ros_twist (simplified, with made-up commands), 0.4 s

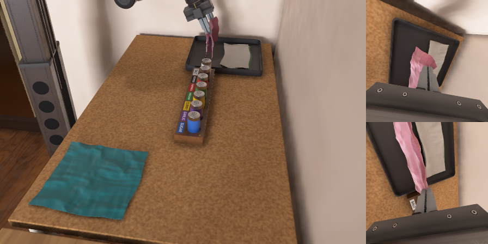R 567 -25 167, 41 -11 -91, 88 -23 42, 2. L 612 149 167, 41 -11 -91, 88 -22 42, 2. Base. Camera 302 -1282 677, 10 79 -61, 99 -13 0

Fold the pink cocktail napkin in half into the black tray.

right_twist: {linear: {x: 0.102, y: 0.016, z: -0.010}, angular: {x: 0.00, y: -0.02, z: -0.06}}
right_gripper: {position: 0.000}
left_twist: {linear: {x: 0.113, y: 0.010, z: -0.009}, angular: {x: -0.01, y: -0.02, z: -0.07}}
left_gripper: {position: 0.006}
cmd_vel: {linear: {x: 0.000, y: 0.000}, angular: {z: 0.000}}
